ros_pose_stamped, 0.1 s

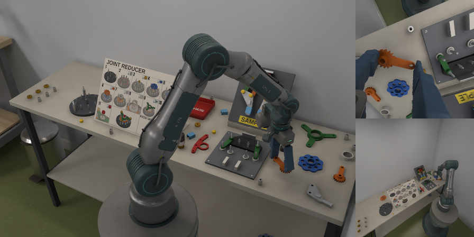R 478 -210 938, 3 4 -100, 43 90 5, 76. Base. Camera -538 -680 1911, 59 56 -59, 66 -75 -5
pose: {position: {x: 0.4782, y: -0.2102, z: 0.9377}, orientation: {x: 0.222, y: 0.975, z: 0.021, w: 0.009}}
gripper: {position: 0.0762}
base: {forward: 0.0000, left: 0.0000, turn_left: 0.000}

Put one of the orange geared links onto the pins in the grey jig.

pose: {position: {x: 0.4764, y: -0.1965, z: 0.9393}, orientation: {x: 0.075, y: 0.997, z: 0.023, w: 0.005}}
gripper: {position: 0.0698}
base: {forward: 0.0000, left: 0.0002, turn_left: 0.000}
